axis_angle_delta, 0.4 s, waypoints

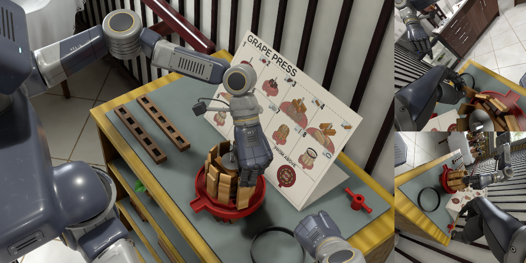R 466 -459 237, 57 1 -82, -3 100 0, 29, tips 15 16 125, 15 77 125, 6 43 74, -10 41 66, -21 39 60. L 464 -215 191, -1 -4 -100, 34 94 -4, 2, tips 17 -39 124, 25 -57 125, 9 -56 125, -10 -43 56, -22 -42 50. Base. Camera -27 -725 1143, 38 55 -75, 82 -57 0

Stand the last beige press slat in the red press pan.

right position: 0.0 0.0 0.0; rotation: -0.13 -0.04 -0.99 0.3; gripper: 3.0; thumb: 0.0 0.0 0.0; index: 0.0 -0.1 0.0; middle: 0.0 0.0 -0.1; ring: 0.0 0.0 -0.1; little: 0.0 0.1 -0.1
left position: 0.6 2.0 -0.3; rotation: 0.27 0.74 -0.61 0.3; gripper: 0.0; thumb: 0.3 -2.9 -1.4; index: -0.3 1.2 -0.4; middle: -0.4 1.5 -0.8; ring: 0.0 0.0 0.0; little: 0.1 0.0 0.1
base: 0.0 0.0 0.0
